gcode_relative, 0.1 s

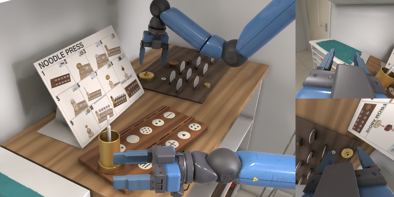R 586 -384 125, 12 -6 -99, 95 31 10, 78. L 532 336 191, 97 26 0, 26 -97 0, 63. Base. Camera 384 842 670, 15 -85 -50, -98 -18 1

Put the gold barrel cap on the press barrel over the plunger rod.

T1 G91 G1 X9.0 Y-19.8 Z-8.1 A0.7 B2.1 C6.0 S79.7
